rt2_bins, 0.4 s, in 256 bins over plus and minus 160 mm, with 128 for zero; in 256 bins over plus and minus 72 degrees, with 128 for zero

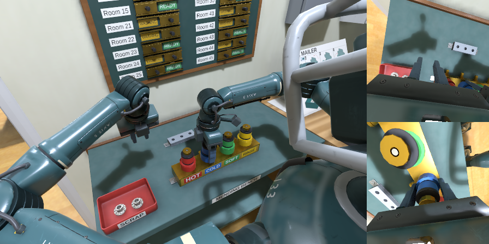R 422 8 65, 0 1 -100, -99 13 0, 53. L 499 212 163, 38 2 -93, 6 -100 0, 29. Base. Camera 7 243 552, 76 -28 -59, -39 -92 -7

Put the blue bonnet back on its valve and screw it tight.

0 127 128 128 127 128 43 151 128 128 128 128 128 128 189 128 128 128
